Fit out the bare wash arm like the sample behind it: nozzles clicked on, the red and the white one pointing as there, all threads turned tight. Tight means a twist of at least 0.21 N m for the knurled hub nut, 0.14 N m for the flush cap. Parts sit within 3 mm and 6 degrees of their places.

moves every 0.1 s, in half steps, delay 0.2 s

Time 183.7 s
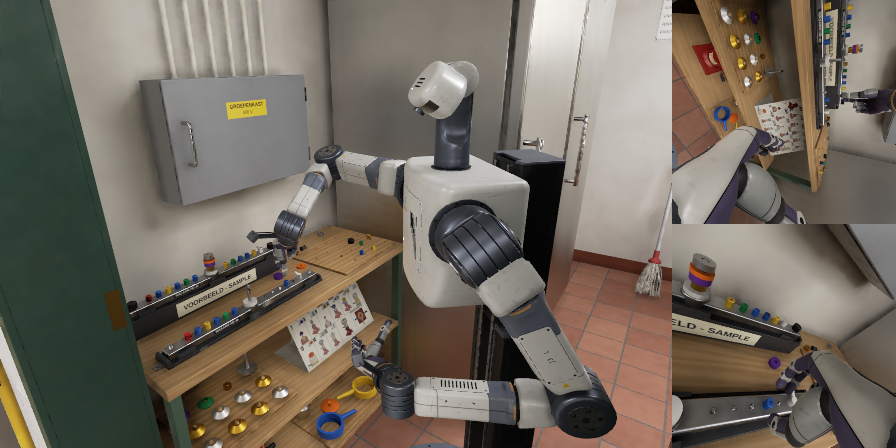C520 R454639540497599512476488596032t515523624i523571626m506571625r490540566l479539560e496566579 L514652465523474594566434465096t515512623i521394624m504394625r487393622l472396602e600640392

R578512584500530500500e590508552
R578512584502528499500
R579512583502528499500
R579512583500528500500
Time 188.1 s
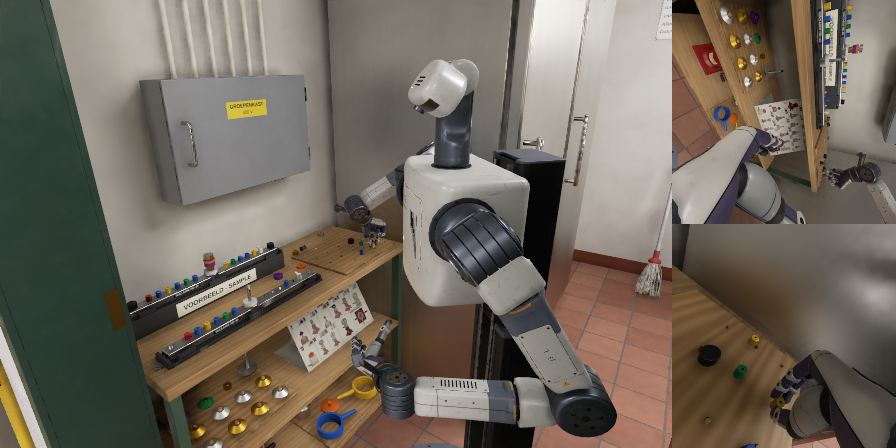C520 R528653618507599510562488578007t515532624i524554626m506556625r491541558l479540553e580567591 L514652465523474594566434465096t515512623i521394624m504394625r487393622l472396602e600639392

R429476429500470500500r499501499l500501499e466508513
R422480419500466500500e450508517
R421486417500464500500i498492497r500502499l500501499e436506520
R419488418500464500500t502515495e427506520
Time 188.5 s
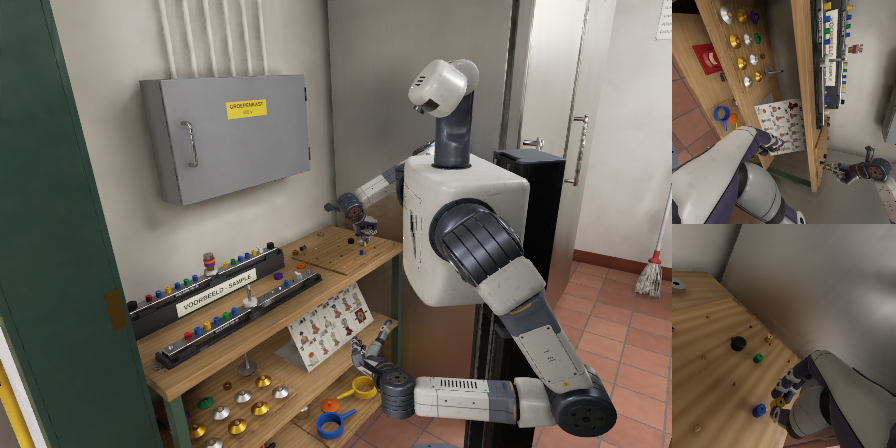C520 R515648605506599511545488588007t515533624i524554626m506556625r490542557l478541551e573568593 L514652465523474594566434465096t515512623i521394624m504394625r487393622l472396602e600639392

R419488418500464500500e419508518
R421488417500464500500
R421490417500464500500
R419490418498464501500
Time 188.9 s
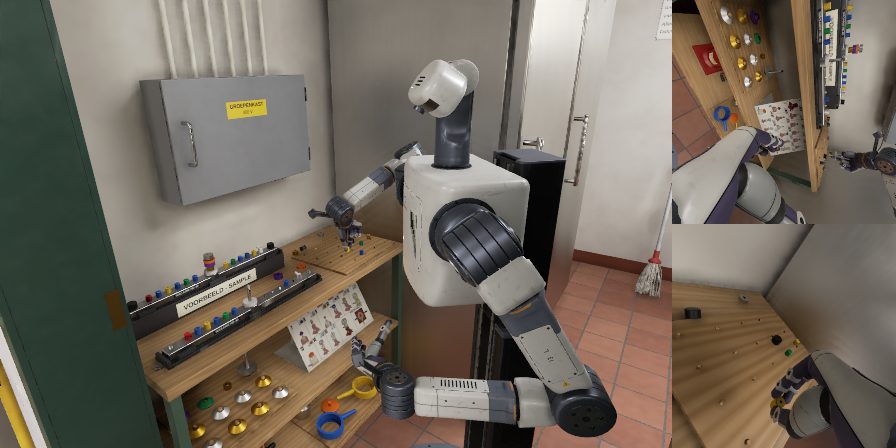C520 R496645586502599512517487598007t515533624i524554626m506556625r490543556l478542551e557569596 L514652465523474594566434465096t515512623i521394624m504394625r487393622l472396602e600640392

R419492418498464501500
R421494417500464500500
R421496417500464500500
R419498418500464500500e399504480
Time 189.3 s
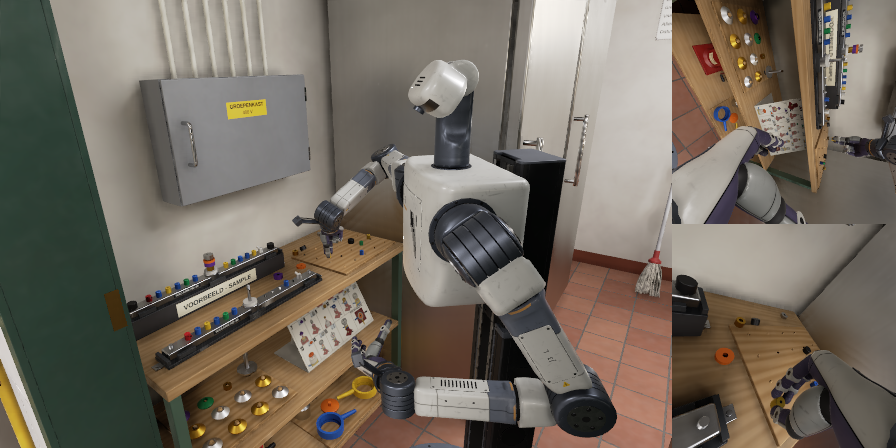C520 R481643571499599512495488599007t515533624i524554626m506556625r490543556l478542551e535571596 L514652465523474594566434466096t515512623i521394624m504394625r487393622l472396602e600639392

R419500418500462500500e399500471
R419500418500462500500
R421502417498464501500
R421504417498464501500
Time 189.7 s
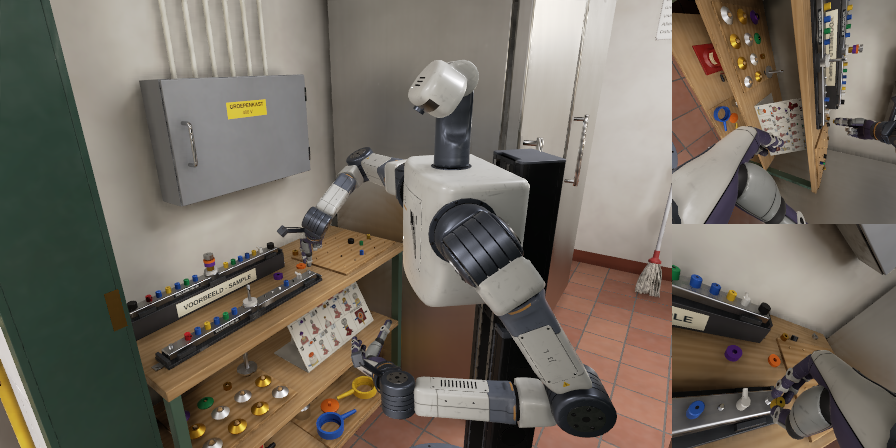C520 R465643554497599512469487594007t515533624i524554626m506556625r490543556l478542551e514571590 L514652465523474594566434466096t515512623i521394624m504394625r487393622l472396602e600640392

R422508419500464500500
R419510418500464500500
R424510424498466501500
R438508438498472501500
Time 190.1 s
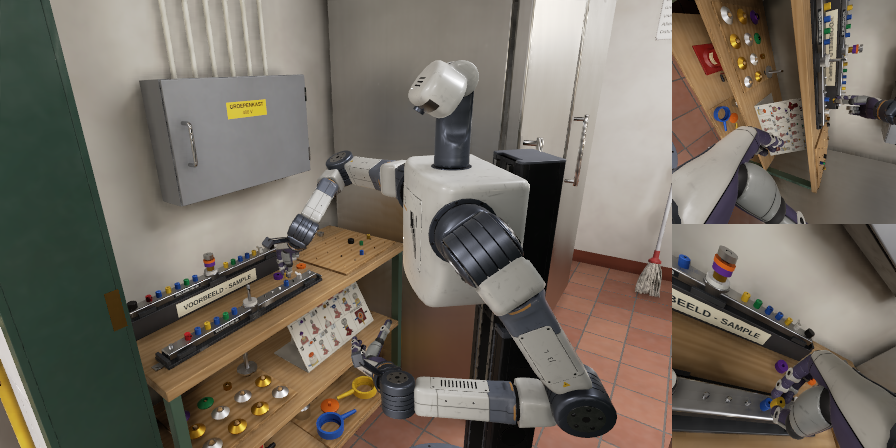C520 R448645536494599511446488583007t515533624i524554626m506556625r490543556l478542551e498572581 L514652465523474594566434466096t515512623i521394624m504394625r487393622l472396602e600640392

R455506453498480501500
R470506468500486500500
R482504482500490500500
hold
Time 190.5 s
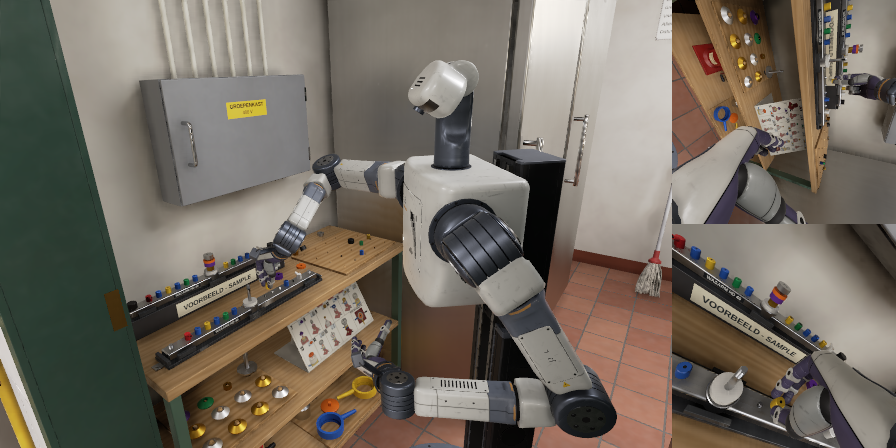C520 R438646526492599509433488574007t515533624i524554626m506556625r490543556l478542551e490573574 L514652465523474594566434465096t515512623i521394624m504394625r487393622l472396602e600640392

hold
hold
R500500500
R500502500t502517494i498490496m500493497
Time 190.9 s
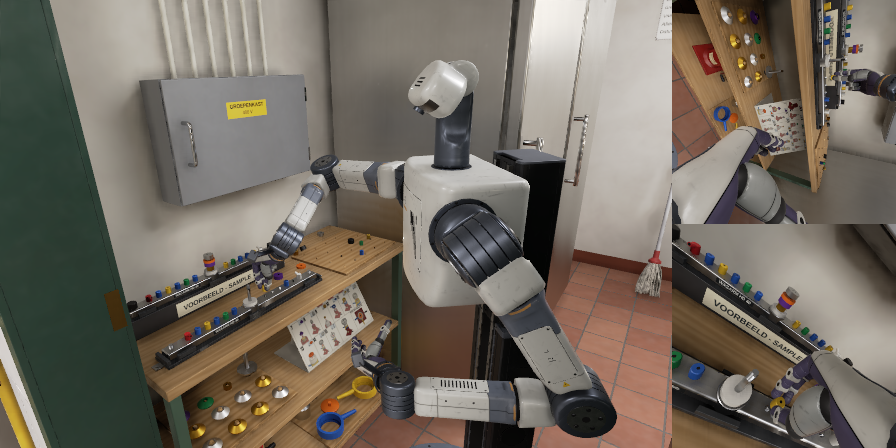C520 R437647525492599509432488572007t515533624i524554626m506556625r490543556l478542551e489573573 L514652465523474594566434465096t515512623i521394624m504394625r487393622l472396602e600640392

R499514503t502520493i497488495m500492496
R498524505m500491496
R497524504t503520492
R498518501
R498516501495500496500
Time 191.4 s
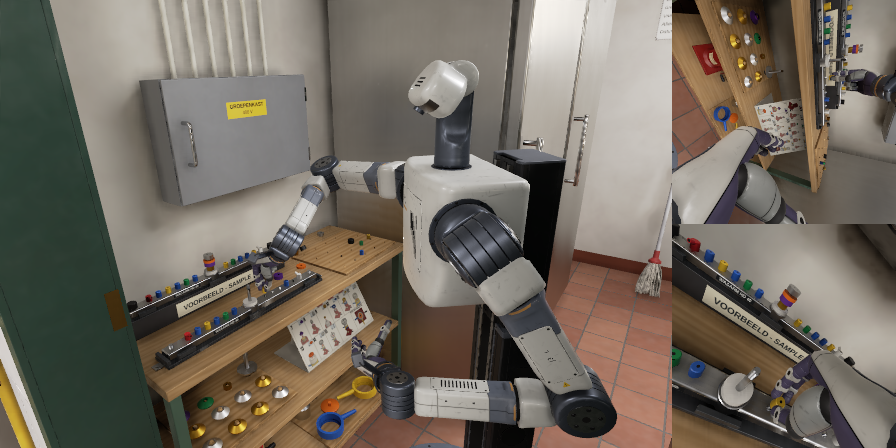C520 R436650525492599509432488572006t515533624i524554626m507556625r490543556l478542551e489575573 L514652465523474594566434466096t515512623i521394624m504394625r487393622l472396602e600640392

R499514503488500490500
R498514505485500485500
R499514507487500489500e508492507
R503516501503500501500
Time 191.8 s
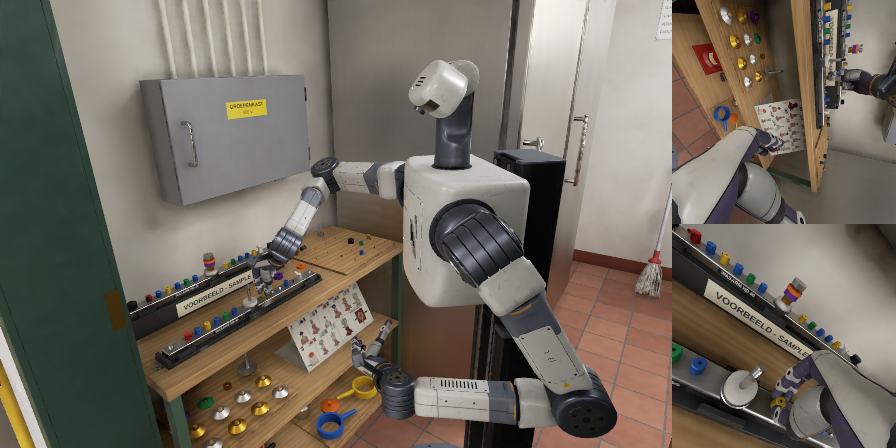C520 R436652525496600504431494573006t515534623i524554626m507556625r490543556l478542551e490575574 L514652465523474594567434465096t515512623i521394624m504394625r487393622l472396602e600640392

R509516495519500515500
R511518492528500524500
R510518493525500523500
R504518500505500504500
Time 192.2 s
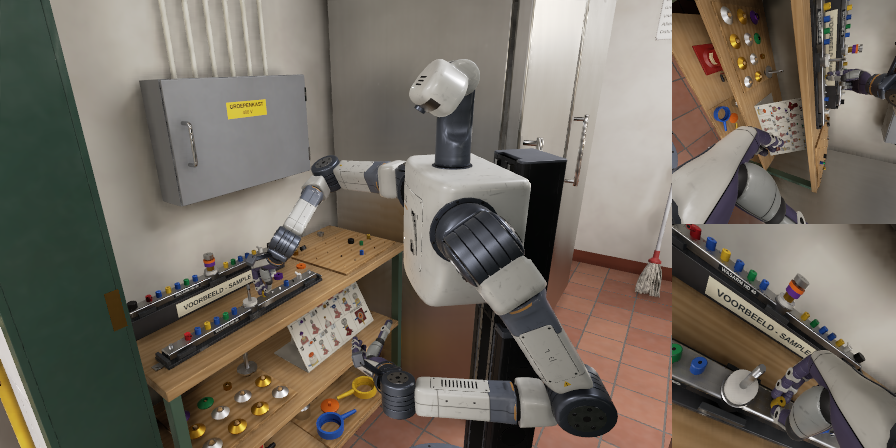C520 R436652525492599509432488572006t515534623i524554626m507556625r490543556l478542551e487575571 L514652465523474594567434465096t515512623i521394624m504394625r487393622l472396602e600639392

R499516507485500485500
R495514512475500475500
R496514509476500476500
R500514504494500492500
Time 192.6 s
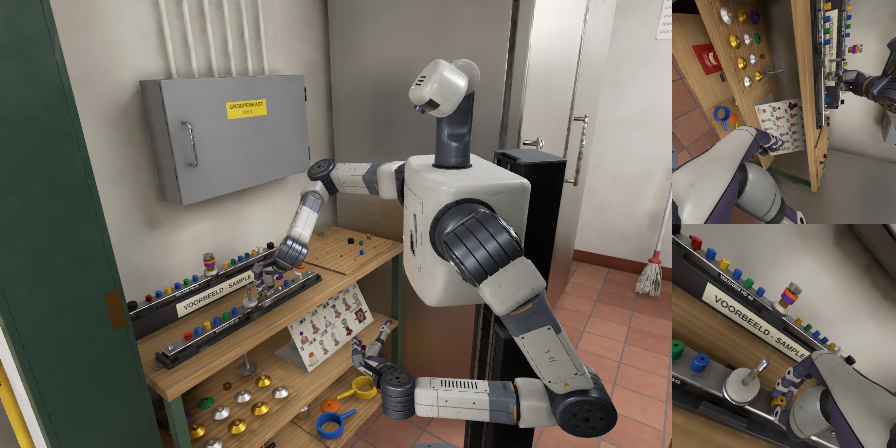C520 R437653525491599510432487572006t515534623i524554626m507557625r490543556l478542551e489575573 L514652465523474594567434465096t515512623i521394624m504394625r487393622l472396602e600639392

R504512498511500508500
R505508497513500511500
R504504498
R501500502
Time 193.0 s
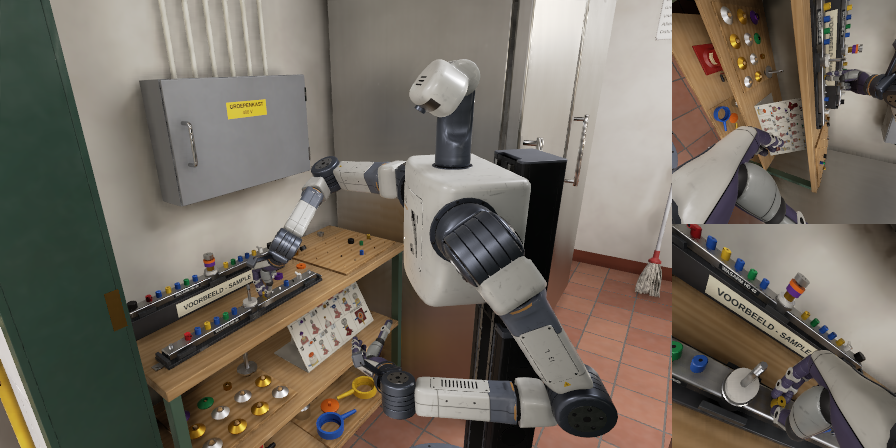C520 R436653525493599508432489572006t515534623i524554626m507556625r490543556l478542551e489575573 L514652465523474594567434465096t515512623i521394624m504394625r487393622l472396602e600639392

R501498502
R500498500
hold
hold
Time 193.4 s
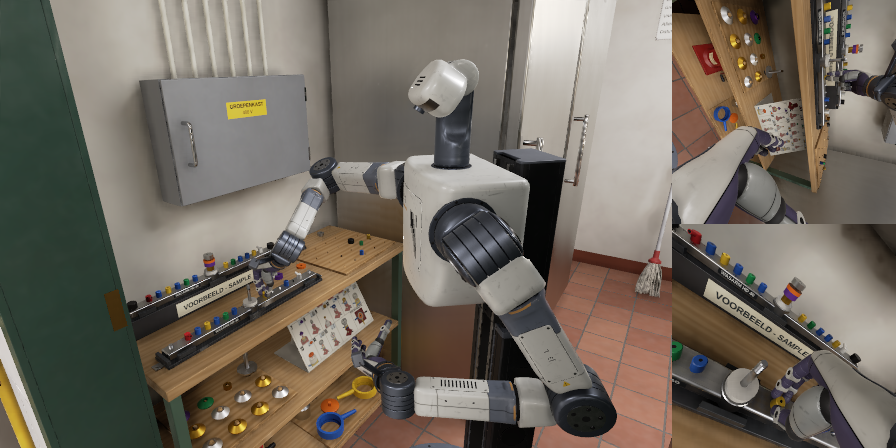C520 R436653525492599509432488572006t515534623i524554626m507556625r490543556l478542551e489575573 L514652465523474594566434465096t515512623i521394624m504394625r487393622l472396602e600639392

R501506502t503522492i497487494m499489494
R502512504t503523492i497486494
R503516505
R503520505i496488495
R503520505501500497500
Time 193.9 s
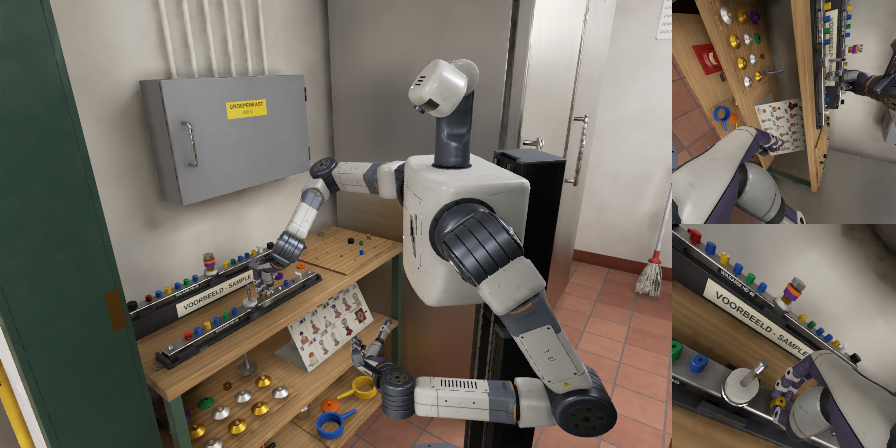C520 R437653525491599509432488572005t516534623i526553625m507556625r490543556l478542551e489575573 L514652465523474594567434465096t515512623i521394624m504394625r487393622l472396602e600639392

hold
R502514504
R501510502
R499504503
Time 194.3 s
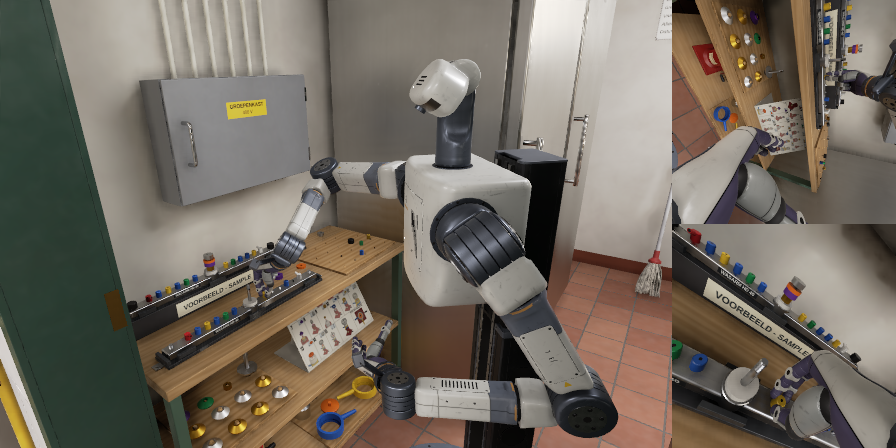C520 R437653525491599509432488572005t516534623i526553626m507556625r490543556l478542551e489575573 L514652465523474594567434465096t515512623i521394624m504394625r487393622l472396602e600639392

R499500503
hold
hold
R501508502
